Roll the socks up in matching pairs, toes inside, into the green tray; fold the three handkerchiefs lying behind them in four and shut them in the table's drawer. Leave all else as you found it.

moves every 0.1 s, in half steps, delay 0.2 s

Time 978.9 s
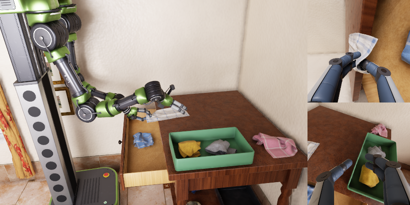C526 R527642516574564521543479412030t500476646i512523647m488523647e412628503 L481692596595529510471596497000t500505646i512497647m488495647e357631621

L496472501499502504500
L496466501499502506500
L498462502499500506500
L496456501499500508500
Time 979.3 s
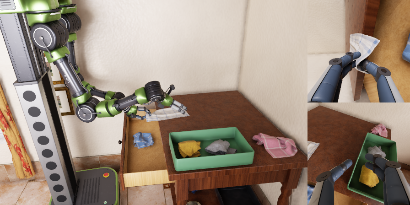C526 R527642516574564521543479412030t500476646i512523647m488523647e412628503 L481689596595531510470595497000t500505646i512497647m488495647e356631621

L495454503499500508500
L493448503499500508500
L493444505499500510500
L493440505499500510500
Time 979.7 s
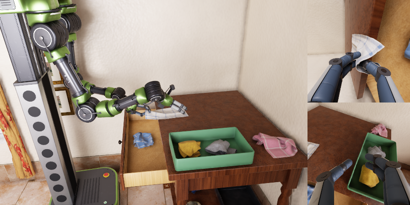C526 R527642516574564521543479412030t500476646i512523647m488523647e412628503 L480683596593535509465594496000t500505646i512497647m488495647e355631621

L491438505498500512500
L491438505499500510500
L491436505500500512500
L491436507501500510500
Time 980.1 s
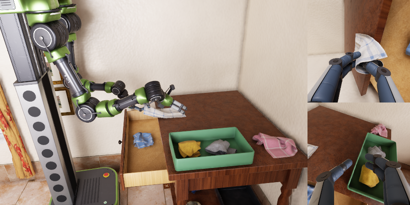C526 R527642516574564521543479412030t500476646i512523647m488523647e412628503 L479674597591540509460592496000t500505646i512497647m488495647e354631621

L489436506496498512500
L489434506491494509500
L487432508485490506500
L485428508481488505500
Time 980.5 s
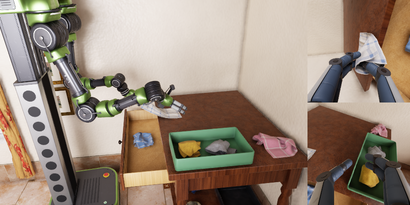C526 R527642516574564521543479412030t500476646i512523647m488523647e412628503 L478665597588546509455589495000t500505646i512497647m488495647e355631621

L483424508479488505500
L483422508479488505500
L482422510479488503500
L480424509477486503500
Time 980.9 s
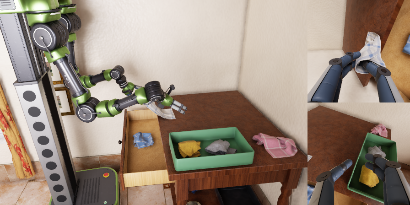C526 R527642516574564521543479412030t500476646i512523647m488523647e412628503 L476654599586550510452586483000t500505646i512497647m488495647e355631620

L480428511477486503500
L482434511477486505500
L482440511479488505500
L484450510479488505500
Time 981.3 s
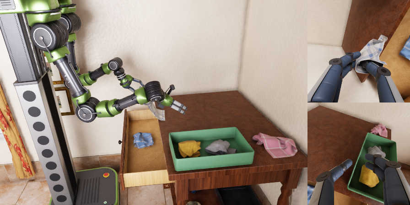C526 R527642516574564521543479412030t500476646i512523647m488523647e412628503 L473642600585552510452583470000t500505646i512497647m488495647e356631619

L486462510479486505500
L490474511477482507500
L492486511476480509500
L494494511476476513500
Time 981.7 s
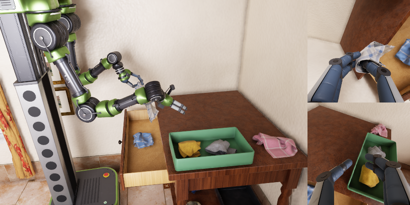C526 R527642516574564521543479412030t500476646i512523647m488523647e412628503 L471635602582556509453577457000t500505646i512496647m488495647e359632618

L494502511476472515500
L496506512475470517500
L496510512475468519500
L496512514475470519500
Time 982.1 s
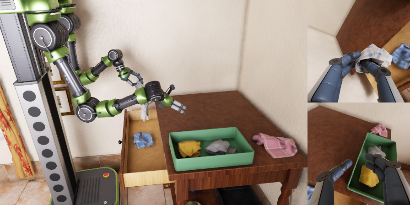C526 R527642516574564521543479412030t500476646i512523647m488523647e412628503 L470634603577563512454567442000t500505645i512496647m488495647e361632617

L496514512475470519500
L498516512475470519500
L498518512475468519500
L497518510475468519500
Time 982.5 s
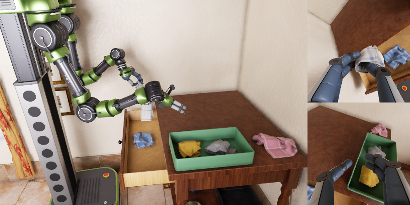C526 R527642516574564521543479412030t500476646i512523647m488523647e412628503 L470637605568572515459554427000t500505645i512496647m488496647e365632617

L499518510475468519500
L499518508479468519500
L499518508483468522500
L499518506484468524500
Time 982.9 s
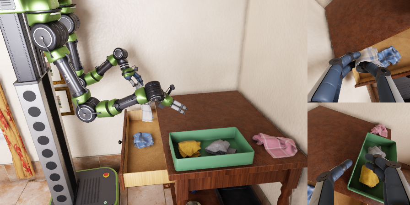C526 R527642516574564521543479412030t500476646i512523647m488523647e412628503 L470640607558580516468540414000t500505645i512496647m488496647e368632616

L499520504486470524500
L499522504488470525500
L499522504489470523500
L499522506489470523500
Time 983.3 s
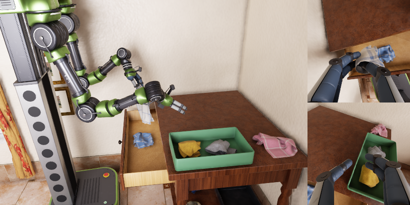C526 R527642516574564521543479412030t500476646i512523647m488523647e412628503 L469643608544588517479529407000t500505645i512496647m488496647e373632616

L499522506491470523500
L501520504491472521500
L500520502491474519500
L500520502491478517500
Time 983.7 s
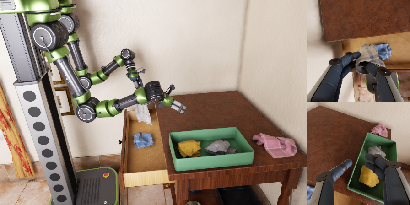C526 R527642516574564521543479412030t500476646i512523647m488523647e412628503 L469647608530594518491522403000t500505645i512496647m488496647e377631616

L500518502492480515500
L500516502494482515500
L500514502494484513500
L500512502494486511500
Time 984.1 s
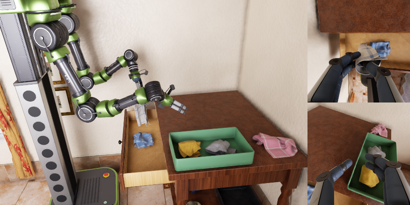C526 R527642516574564521543479412030t500476646i512523647m488523647e412628503 L469650609519597517501517401000t500505645i512496647m488496647e380631616

L500508502497490508500
hold
L498502500500496502500
hold
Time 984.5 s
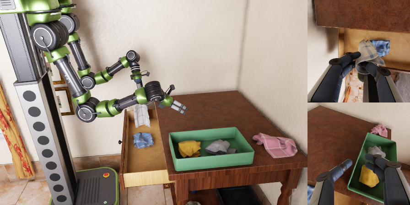C526 R527642516574564521543479412030t500476646i512523647m488523647e412628503 L470652609512598516507515401000t500505645i512496647m488496647e383631617

hold
hold
hold
hold
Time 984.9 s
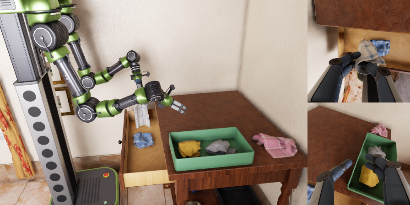C526 R527642516574564521543479412030t500476646i512523647m488523647e412628503 L470652609511598516508515401000t500505645i512496647m488496647e383631617

hold
hold
hold
hold
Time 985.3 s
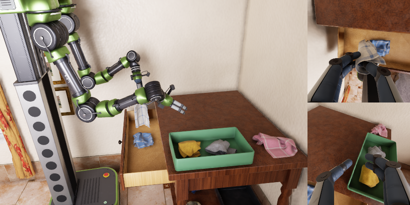C526 R527642516574564521543479412030t500476646i512523647m488523647e412628503 L470652609511598516508515401000t500505645i512496647m488496647e383631617

hold
hold
hold
hold
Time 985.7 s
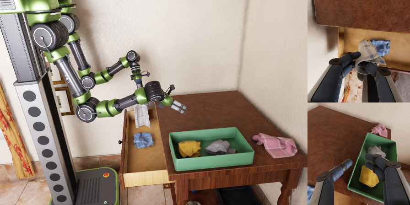C526 R527642516574564521543479412030t500476646i512523647m488523647e412628503 L470652609511598516508515401000t500505645i512496647m488496647e383631617

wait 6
L496506497502500500500
L497514493504500501500
L498524490508498501500
L498532490512498502500
L499538496516498502500
L497542506518498503500
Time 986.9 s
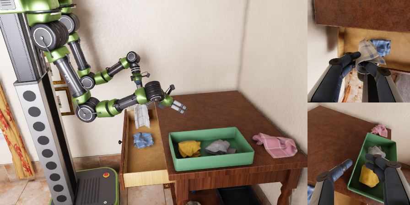C526 R527642516574564521543479412030t500476646i512523647m488523647e412628503 L469654608511598517508516402000t500505645i512496647m488496647e382631616

L497544518520498503500
L496548530522496503500
L497548536522496503500
L494548538520498503500
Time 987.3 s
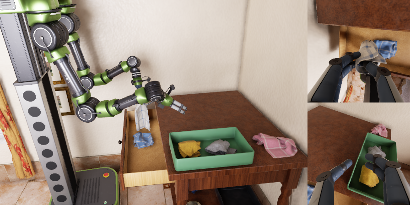C526 R527642516574564521543479412030t500476646i512523647m488523647e412628503 L469661608509596526509525404000t500505645i512496647m488496647e381631616

L494548538516498502500
L494548540514500502500
L494548542514498502500
L496546544514498502500
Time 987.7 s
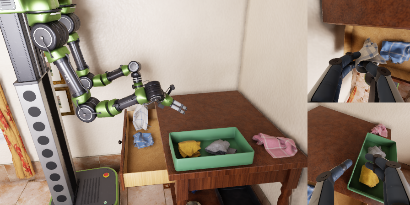C526 R527642516574564521543479412030t500476646i512523647m488523647e412628503 L469668614507593536510536407000t500505645i512496647m488496647e379631616

L493546545514498502500
L495546546514498502500
L493546545514500502500
L493546545512500502500
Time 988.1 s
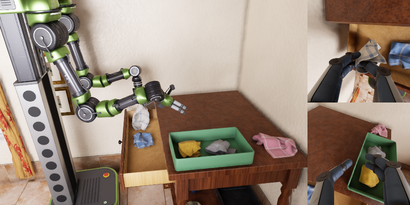C526 R527642516574564521543479412030t500476646i512523647m488523647e412628503 L468676621505590543510543410000t500505645i512496647m488496647e378631616

L493546545512500502500
L493546545510498501500
L493546545510498499500
L495546546508500499500
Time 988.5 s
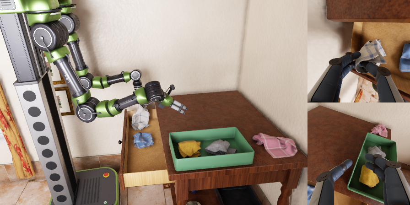C526 R527642516574564521543479412030t500476646i512523647m488523647e412628503 L468683628504587549510549413000t500505645i512496647m488496647e377631616

L495546546508500499500
L495546546508500501500
L496544544508500501500
L496542542508500501500
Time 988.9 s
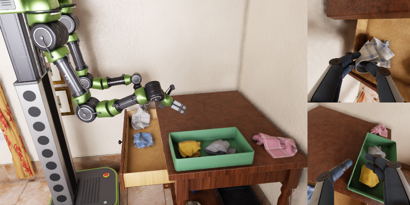C526 R527642516574564521543479412030t500476646i512523647m488523647e412628503 L467690635504585553510553416000t500505645i512496647m488496647e377631617

L494538538506500499500
L495532534506498499500
L496526528
L497520522504500501500
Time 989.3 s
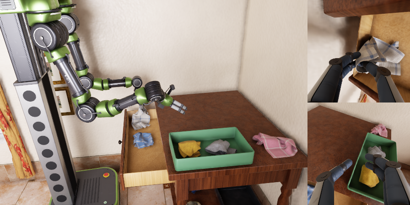C526 R527642516574564521543479412030t500476646i512523647m488523647e412628503 L467697642503582557510556418000t500505645i512496647m488496647e377631617

L498514516
hold
hold
hold
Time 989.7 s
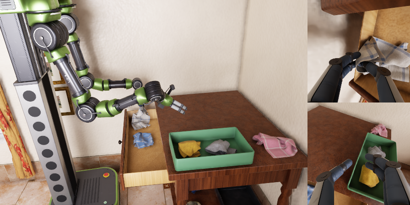C526 R527642516574564521543479412030t500476646i512523647m488523647e412628503 L466701646503581558510558419000t500505645i512496647m488496647e378631618

L498498500
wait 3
L499498494498500498500
L500498488494500499500
L499496478492500499500
L500496472488500498500
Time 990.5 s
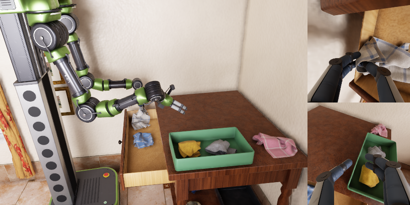C526 R527642516574564521543479412030t500476646i512523647m488523647e412628503 L466701646503581558510558419000t500505645i512496647m488496647e378631618

L501494468486500498500
L501494466486500498500
L499496465486500498500
L499496465486502498500
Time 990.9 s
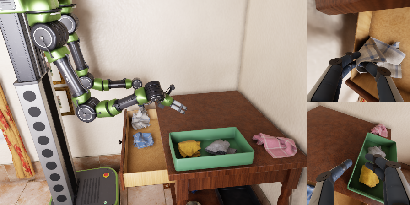C526 R527642516574564521543479412030t500476646i512523647m488523647e412628503 L467701641504585553511553416000t500505645i512496647m488496647e378631618

L499496465484502498500
L501496466484502500500
L500496470486500500500
L502496474490500499500
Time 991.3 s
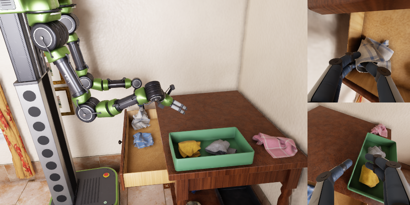C526 R527642516574564521543479412030t500476646i512523647m488523647e412628503 L467700636505588547510546412000t500505645i512496647m488496647e377631617

L500496484494500499500
L499498492496500499500
hold
hold
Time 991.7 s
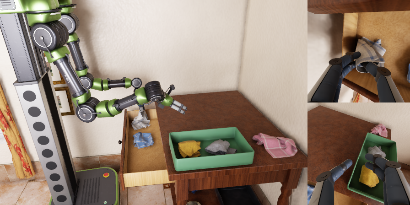C526 R527642516574564521543479412030t500476646i512523647m488523647e412628503 L467700632505591542510541409000t500505645i512496647m488496647e377631617

hold
L498488498
L498476498
L499462496498500498500
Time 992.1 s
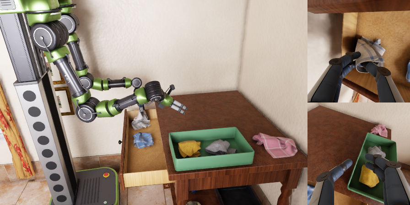C526 R527642516574564521543479412030t500476646i512523647m488523647e412628503 L467700632505591541510541409000t500505645i512496647m488496647e377631617

L499450494
L499438492
L499428490498502500500
L500422488496502499500
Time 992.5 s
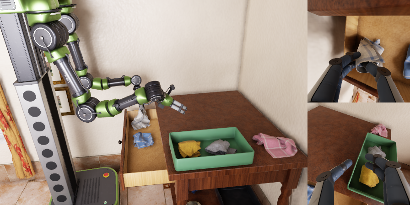C526 R527642516574564521543479412030t500476646i512523647m488523647e412628503 L467694631506591541511540409000t500505645i512496647m488496647e376632617

L500418486
L500418484496500497500
L501418482
L499420482496500497500
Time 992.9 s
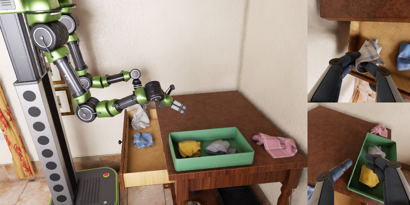C526 R527642516574564521543479412030t500476646i512523647m488523647e412628503 L468683629507592539510538408000t500505645i512496647m488496647e376632617

L499420480495500495500
L499420478495500495500
L500418476495500493500
L500420472495500493500
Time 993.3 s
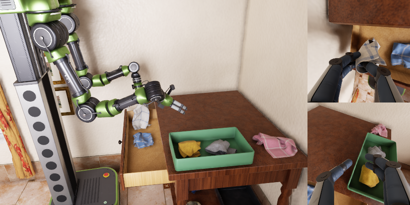C526 R527642516574564521543479412030t500476646i512523647m488523647e412628503 L468670626509592537511536407000t500505645i512496647m488496647e377631617

L500422470493502493500
L501428466493502493500
L502432462493502493500
L503438456491502493500
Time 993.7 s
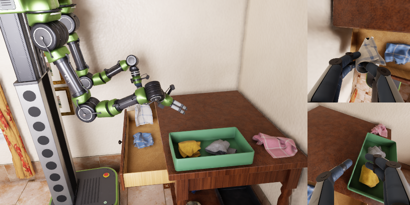C526 R527642516574564521543479412030t500476646i512523647m488523647e412628503 L468658622512593534511533406000t500505645i512496647m488496647e378631617

L503444450491500491500
L504454446491502493500
L506460446491502493500
L505470450493502495500
